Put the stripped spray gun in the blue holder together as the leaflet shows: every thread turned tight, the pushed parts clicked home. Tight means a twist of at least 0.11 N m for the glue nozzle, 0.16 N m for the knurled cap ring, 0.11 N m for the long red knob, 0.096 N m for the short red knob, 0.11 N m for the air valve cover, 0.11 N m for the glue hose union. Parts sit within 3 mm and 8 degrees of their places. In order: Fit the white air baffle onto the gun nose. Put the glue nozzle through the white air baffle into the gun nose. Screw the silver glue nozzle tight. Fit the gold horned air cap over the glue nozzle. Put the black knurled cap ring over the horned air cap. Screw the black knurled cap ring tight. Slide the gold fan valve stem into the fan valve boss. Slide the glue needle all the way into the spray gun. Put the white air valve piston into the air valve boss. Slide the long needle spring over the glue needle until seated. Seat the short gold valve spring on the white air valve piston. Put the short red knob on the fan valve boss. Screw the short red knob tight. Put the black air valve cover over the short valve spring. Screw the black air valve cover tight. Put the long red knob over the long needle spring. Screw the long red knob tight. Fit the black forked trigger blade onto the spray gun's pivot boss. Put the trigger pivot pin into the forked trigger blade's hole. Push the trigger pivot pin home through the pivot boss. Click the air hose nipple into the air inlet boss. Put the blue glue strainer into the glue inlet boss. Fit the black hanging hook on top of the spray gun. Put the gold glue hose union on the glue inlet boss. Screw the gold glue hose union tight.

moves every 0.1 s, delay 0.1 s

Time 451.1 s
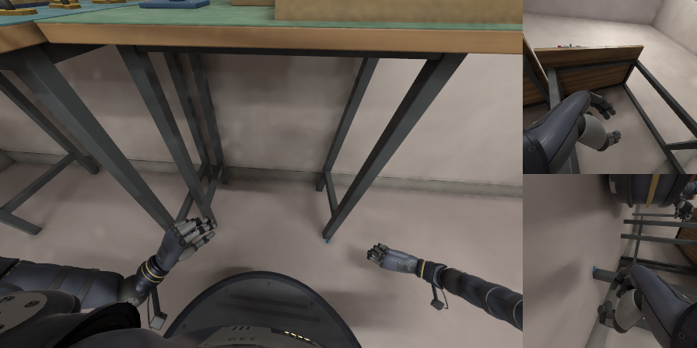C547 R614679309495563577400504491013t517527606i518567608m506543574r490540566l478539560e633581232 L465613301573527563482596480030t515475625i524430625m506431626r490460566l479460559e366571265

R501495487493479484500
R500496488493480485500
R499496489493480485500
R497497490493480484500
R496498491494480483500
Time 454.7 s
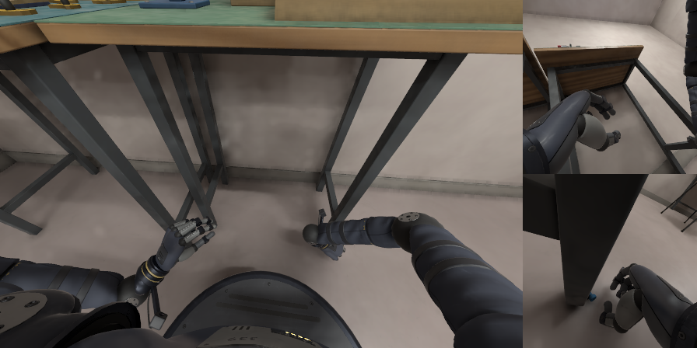C547 R577702321510597524592500461013t517527606i518566608m506543574r490540566l478539560e587595290 L465613301573527563482596480030t515475625i524430625m506431626r490460566l479461559e367571265

R502506511500503499500
R501506509500502500500
R501506506
R500506505501501500500
R500507504
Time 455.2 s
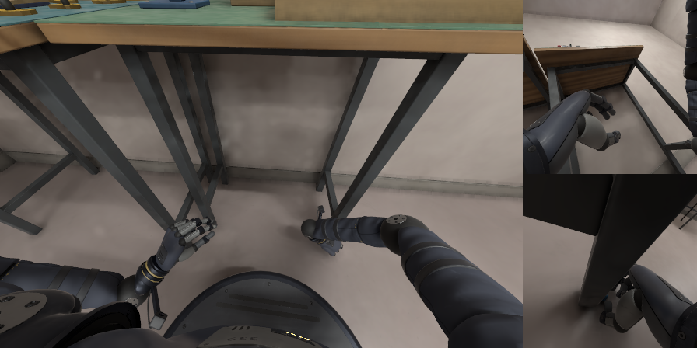C547 R578706326511597523590500457012t517528606i518566608m506543574r490540566l478539560e582599290 L465613301573527563482596480030t515475625i524430625m506431626r490460566l479460559e367571265

R500507503
R500506502
R500504501
hold
hold
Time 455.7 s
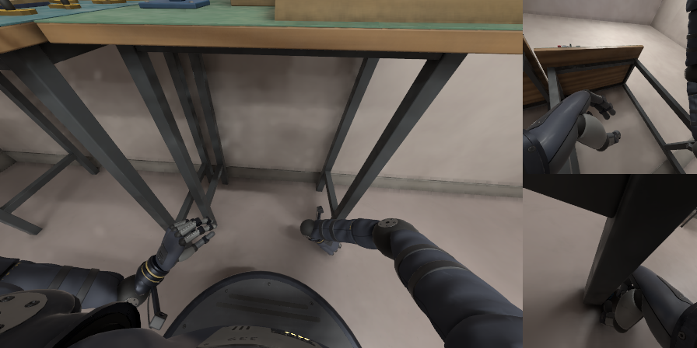C547 R578709328512596524590500456011t517528606i518566608m506543574r490540566l478539560e579601290 L465613301573527563482596480030t515475625i524430625m506431626r490460566l479460559e367571265

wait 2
Rt500504500i500495500
hold
Ri500495500
Rt500503500i501495500
Ri501495500
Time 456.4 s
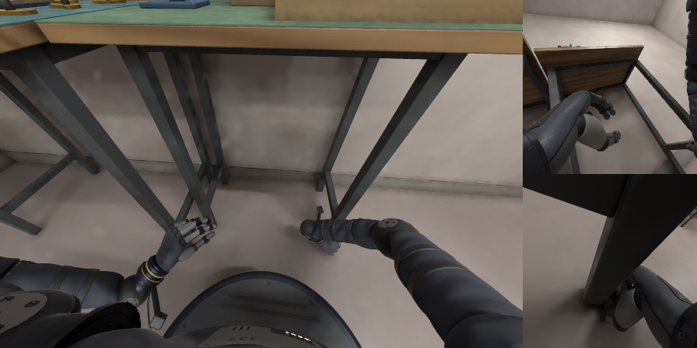C547 R578709328512596524590500456006t517531606i518561608m506543574r490540566l478539560e579601290 L465613301573527563482596480030t515475625i524430625m506431626r490460566l479460559e367571265

Rt500500501i500497500
Rt500500499i500498498m500500499r500500499
Rt500501498m500500497r500500497l501500497
Rt501503498i501496498
R500500501t500503500i500498500m500500497r500500497
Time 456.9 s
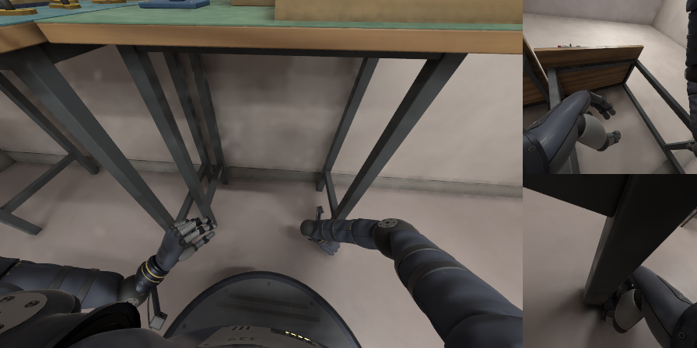C547 R578709328512596524590500456004t518532605i518558607m506543572r490540564l479539558e579601290 L465613301573527563482596480030t515475625i524430625m506431626r490460566l479461559e367571265

Rt500501500i500498500m500500497r500500497l500501498
Rt500501500m500500497r500501498
Ri500498500
Rt500502500
hold
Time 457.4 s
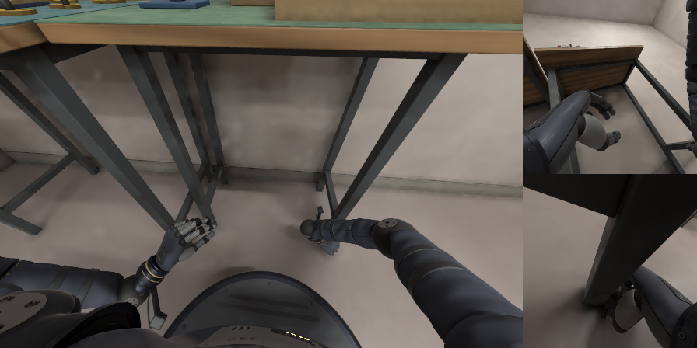C547 R578709328512596524590500456001t518534606i519556607m507543568r490541561l479540555e578601290 L465613301573527563482596480030t515475625i524430625m506431626r490460566l479460559e367571265

Rt500502499i501498499
hold
Rt500502499i500497499
hold
hold
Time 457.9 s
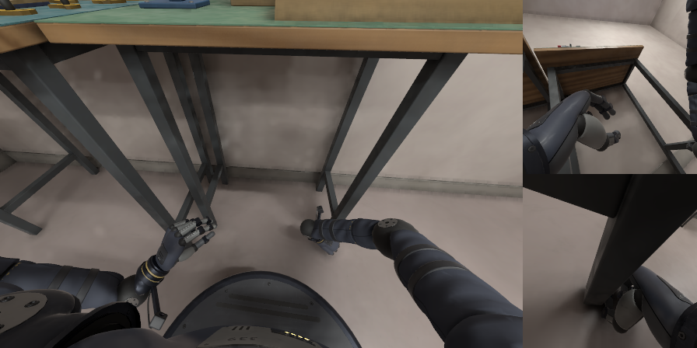C547 R578709328512596524590500456000t518534606i519555607m506543568r490541561l479540555e579601290 L465613301573527563482596480030t515475625i524430625m506431626r490460566l479461559e367571265

R500500498
R499500497
R499500496
R499500495
R498500493
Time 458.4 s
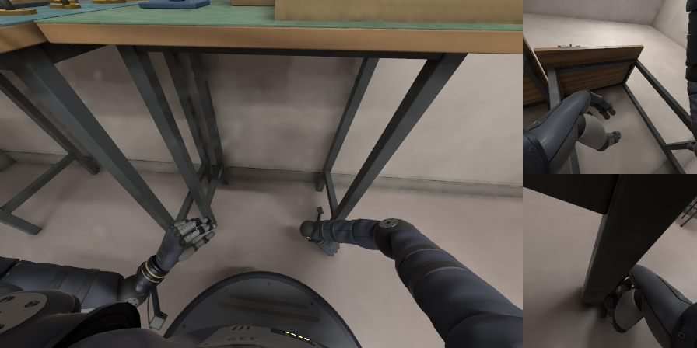C547 R577709326512596524590500456000t518534606i519555608m506543568r490541561l479540555e579601289 L465613301573527563482596480030t515475625i524430625m506431626r490460566l479461559e367571265

R497500491
R497500489
R497500489
R497500490
R498500492
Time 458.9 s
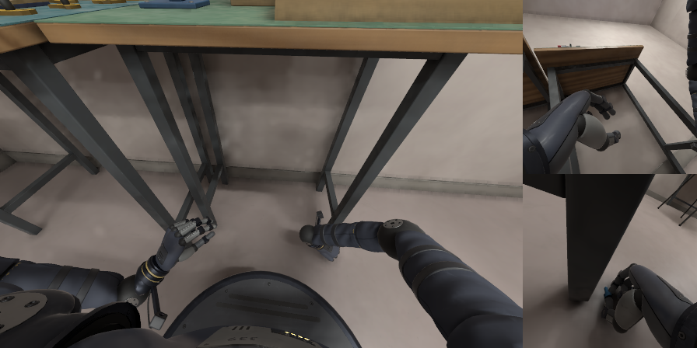C547 R576709321512596524590500456000t518534606i519555607m506543568r490541561l479540555e581601289 L465613301573527563482596480030t515475625i524430625m506431626r490460566l479460559e367571265

R499500494
hold
R499500499
hold
hold
R500500500
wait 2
R500500499500496500500
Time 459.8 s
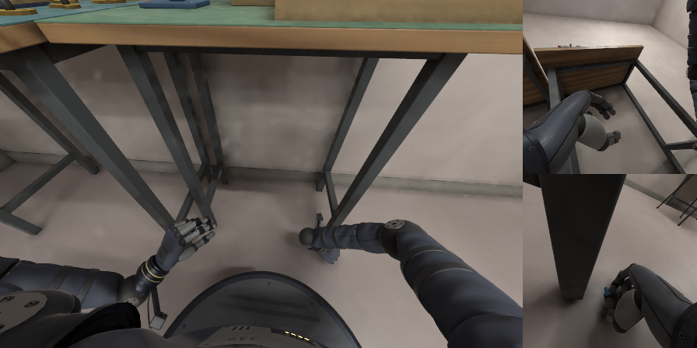C547 R575709319512596524590500456000t518534606i519555607m506543568r490541561l479540555e582601289 L465613301573527563482596480030t515475625i524430625m506431626r490460566l479461559e367571265

R499500498500492500500
R498500497500487500500
R498500496500483500500e511500496
R498500496500482500500e512500495
R498500496500482500500
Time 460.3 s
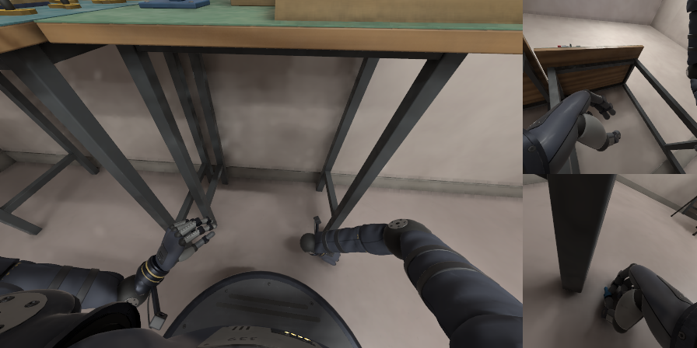C547 R574709318506597525597500477000t518534606i519555607m506543568r490541561l479540555e586600287 L465613301573527563482596480030t515475625i524430625m506431626r490460566l479460559e366570265

R498500496500482500500
R498500496500482500500
R498500496500482500500
R498500497500482500500
R498500498500486500500
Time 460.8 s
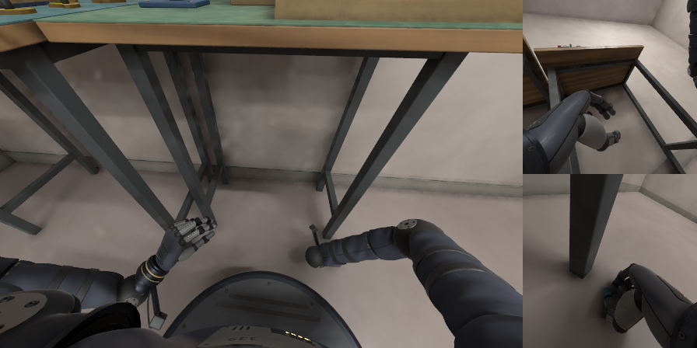C547 R573709316498597526600500508000t518534606i519555607m506543568r490541561l479540555e589598287 L465613301573527563482596480030t515475625i524430625m506431626r490460566l479461559e366570265

R498501498500490500500
R499501499500494500500t500501500i500499500
R500500499t500499500i500501500
Rt500497500i500502500
Rt500496500i500504499
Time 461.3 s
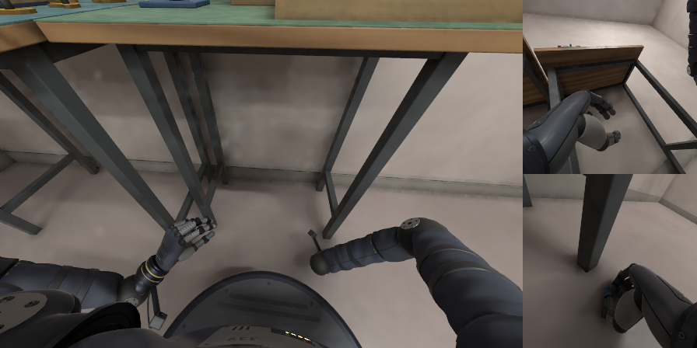C547 R572709315494597525597500525001t518534606i519556608m506543568r490541561l479540555e591596288 L465613301573527563482596480030t515475625i524430625m506431626r490460566l479460559e366570265

Rt500495500i499505500
Rt499493501i498509500m500500502r500500502l500500502
Rm500500504l500499502
Rt499495500m500500505l500499503
Ri500501500r500500502l500500502
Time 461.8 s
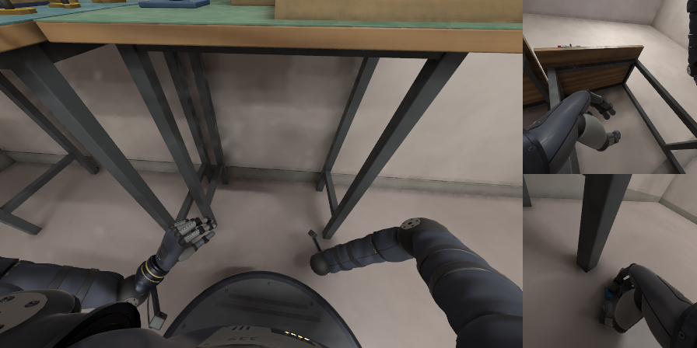C547 R572709315494597525597500524013t518527606i517565608m506543570r490541563l479540557e591596288 L465613301573527563482596480030t515475625i524430625m506431626r490460566l479460559e366570265

Rl500500502
Rt499499501m500500501r500500502
Rr500499501
Rr500499501
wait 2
Rt499500500
R500498500
R500494500
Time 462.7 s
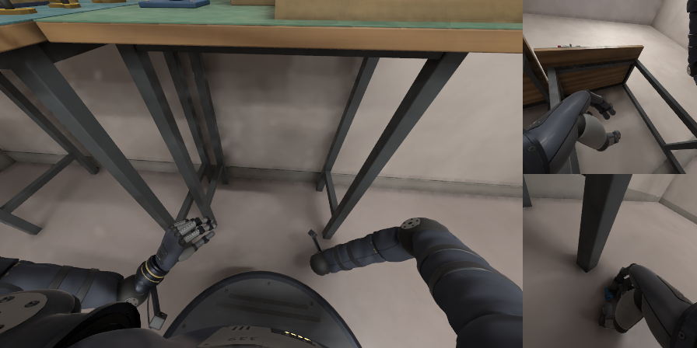C547 R572708315494597525597500524015t517525606i517566608m506543574r490540566l478539559e591596288 L465613301573527563482596480030t515475625i524430625m506431626r490460566l479460559e366570265

R500492500t501502500
R500492500t501503500
R501493501
R500494500
R500496500500501500500
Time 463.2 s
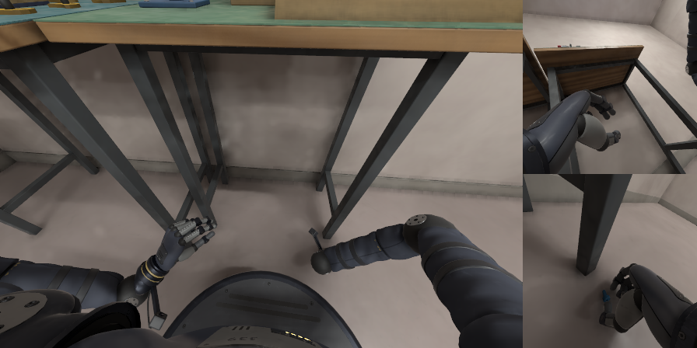C547 R572705315494597525597500524013t517527606i517566608m506543574r490540566l478539559e593594288 L465613301573527563482596480030t515475625i524430625m506431626r490460566l479460559e366570265

R500498500500502500500
R500499500500504500500
R499500500500505500500
R499500500500506500500
R499499500500508500500
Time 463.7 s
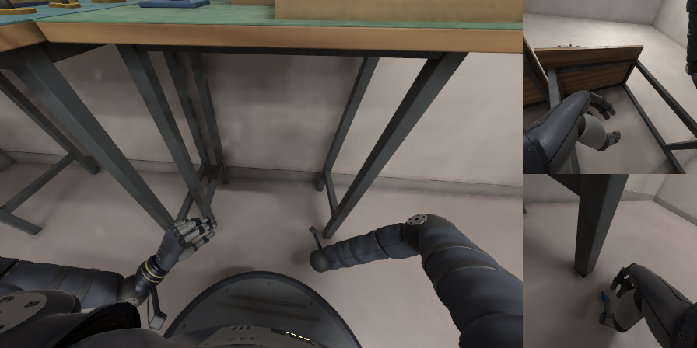C547 R572704315496597525598500518013t517527606i517566608m506543574r490540566l478539559e593594288 L465613301573527563482596480030t515475625i524430625m506431626r490460566l479460559e366570265

R500499500500510500500
R500500500500511500500
R499500500500512500500
R499500501500514500500
R499500501500516500500
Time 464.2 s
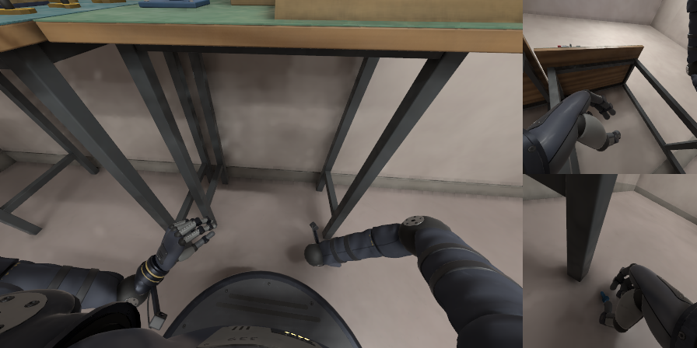C547 R572703315501597526600500498013t517527606i517566608m506543574r490540566l478539559e591595288 L465613301573527563482596480030t515475625i524430625m506431626r490460566l479460559e366570265

R499500500500517500500
R498500500500516500500
R499499501500515500500
R500499501500514500500
R499500500500512500500
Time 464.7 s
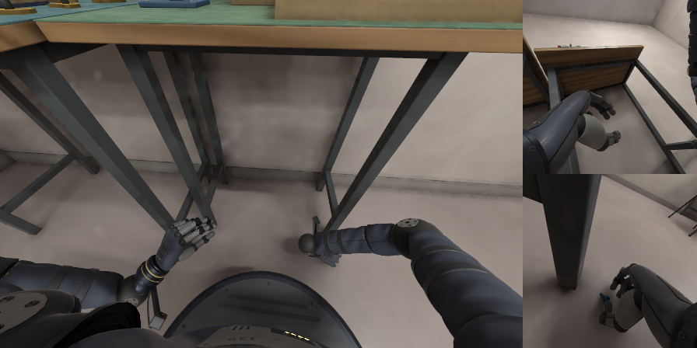C547 R572703315509597525595500468013t517527606i517566608m506543574r490540566l478539559e588598288 L465613301573527563482596480030t515475625i524430625m506431626r490460566l479461559e366570265

R499500500500511500500
R500500501500510500500
R499500501500510500500
R499500500500511500500
R500500500500511500500
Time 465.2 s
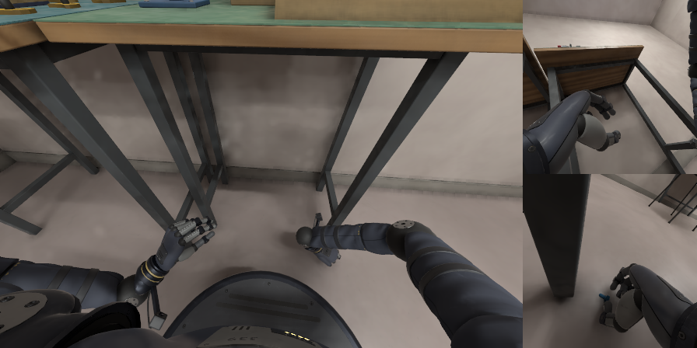C547 R571703315514597522586500449013t517527606i517566608m506543574r490540566l478539559e585600288 L465613301573527563482596480030t515475625i524430625m506431626r490460566l479461559e366570265

R500500500500511500500
R499500501500510500500
R499500501500510500500
R499500501500510500500
R500500500500509500500
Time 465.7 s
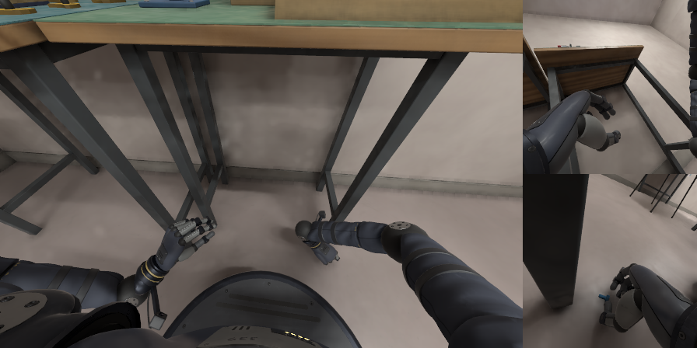C547 R571703316518597519574500432013t517527606i517566608m506543574r490540566l478539559e583601288 L465613301573527563482596480030t515475625i524430625m506431626r490460566l479460559e366570265

R500500500500506500500
R500500500500503500500
hold
hold
R500504499499496502500
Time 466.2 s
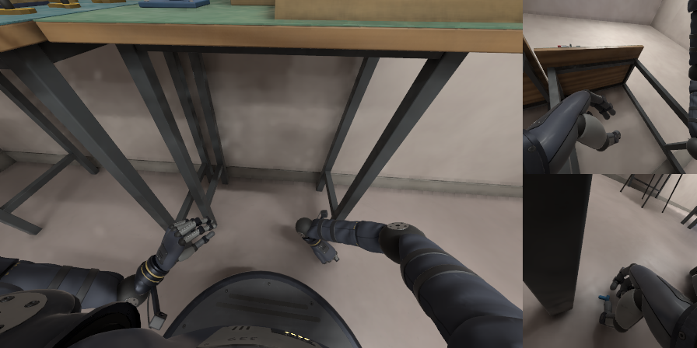C547 R571703316519597518568500427013t517527606i517566608m506543574r490540566l478539559e582602287 L465613301573527563482596480030t515475625i524430625m506431626r490460566l479460559e366570265

R500507498497492504500t500502499i500498499m500500499r500500499l501500499
R500508498497493503500t500501500i500499500m500500501r499500500l501500500
R500508499499496501500t500501499i500498499m500501500
R500508500t500500501i500500501r500500501
R500507500
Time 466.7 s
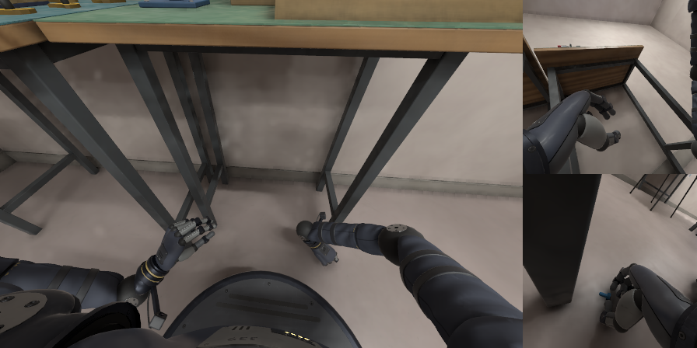C547 R571707315514598516575500433011t517529606i518565607m506544574r490540566l479539559e582603287 L465613301573527563482596480030t515475625i524430625m506431626r490460566l479460559e366570265

R500504500m500500501
R500502500
Rt500499500
hold
hold
Rt500504500i500495500
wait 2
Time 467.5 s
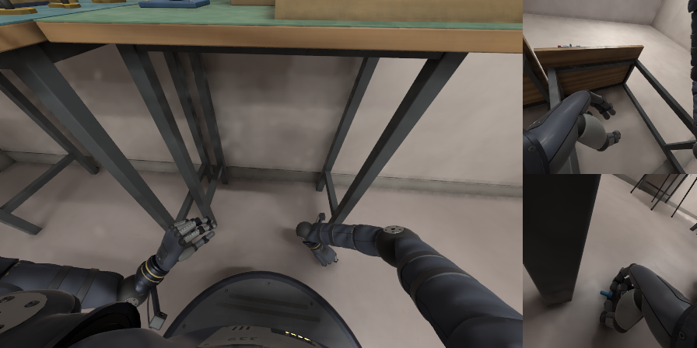C547 R571709315514598516575500434009t517530606i518563608m507544575r490540566l479539559e580604286 L465613301573527563482596480030t515475625i524430625m506431626r490460566l479460559e367570265

Rt500503500i501495500
Ri501495500
Rt500503500i501495500
Rt500499499i500499499
Rt500502498i500497498m500500498r500500498l500500499
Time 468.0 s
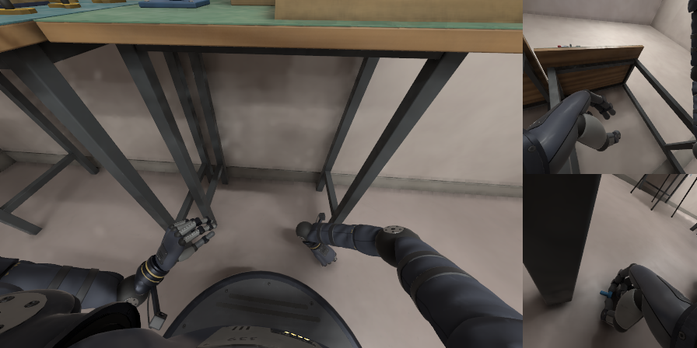C547 R571709315514598516575500434004t517532607i519558608m507544575r490540566l479539559e580604286 L465613301573527563482596480030t515475625i524430625m506431626r490460566l479460559e367570265

Rt501503498i501496497m500500497r500500497l500500497
Rm500500497
Rt501504499i501496499m500500497r500500497l501500497
Rt500502500i500497500m500500497r500500497
Rt500501500m500500497r500500497l500501498
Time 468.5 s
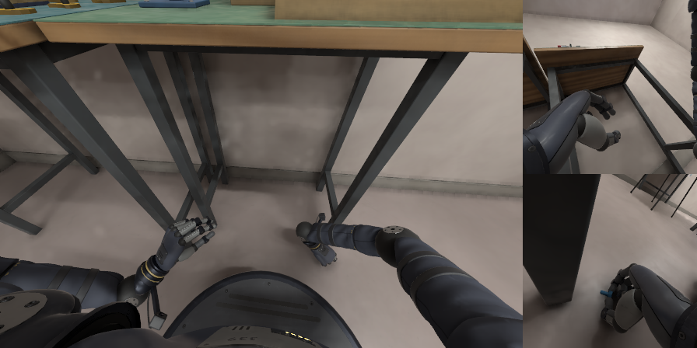C547 R571709315514598516575500433002t518534606i519558607m507544571r490540562l479539556e580604286 L465613301573527563482596480030t515475625i524430625m506431626r490460566l479461559e366570265

Ri500497499m500500497r500501498l500501498
Rt500502499i501496498m500500497r500501498
Rm500500497l500501498
Rt500503498i501495498m500500497r499501498
Rr499501498l500501498
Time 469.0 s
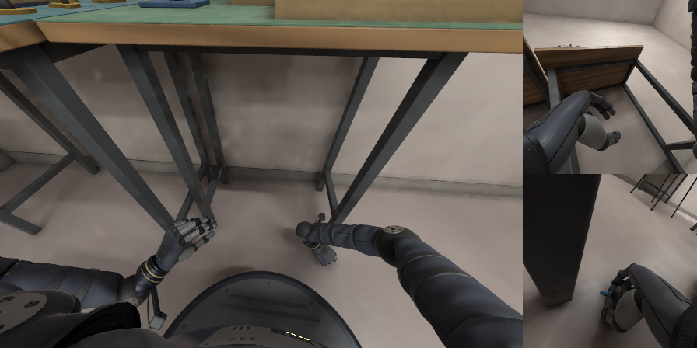C547 R571709315514598516575500434003t518534606i519558608m507544566r491541559l479540553e580604286 L465613301573527563482596480030t515475625i524430625m506431626r490460566l479461559e366570265

Rm500501498
Rr500501498
hold
hold
R500500500
R500498500
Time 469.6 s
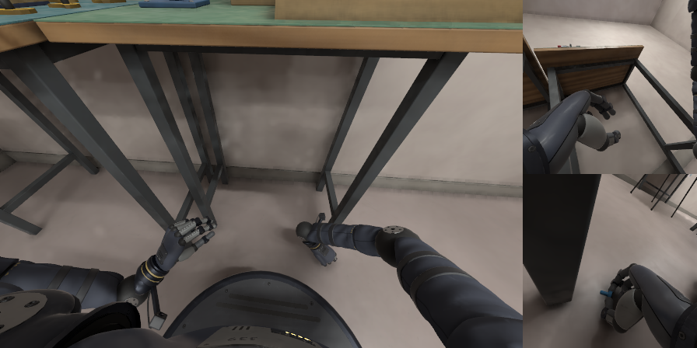C547 R571709315514598516575500433003t518534606i519558608m507545563r490542556l478541551e580604286 L465613301573527563482596480030t515475625i524430625m506431626r490460566l479460559e366570265

R500497500i500496498r500501499
R501497501t499500500i500497499m500500501r500500501
R500496500m500499502r500500502l500499502
R500494500m500499503r500499503
R500494500m500499503l500499502
